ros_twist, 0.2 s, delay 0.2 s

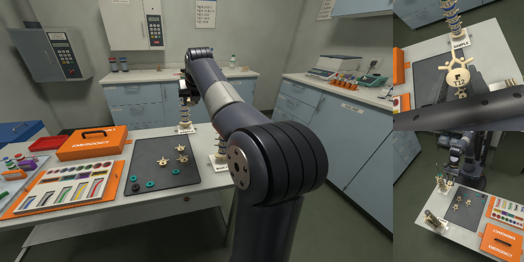R 623 28 310, 64 0 -77, 0 -100 -1, 39. Base. Head -12 32. Camera 28 134 540, 83 -18 -53, -21 -98 0

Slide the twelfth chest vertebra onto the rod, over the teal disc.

twist: {linear: {x: -0.113, y: -0.137, z: 0.171}, angular: {x: 0.00, y: 0.00, z: 0.00}}
gripper: {position: 0.029}
cmd_vel: {linear: {x: 0.000, y: 0.000}, angular: {z: 0.00}}
head: {pan: 0.00, tilt: 0.00}
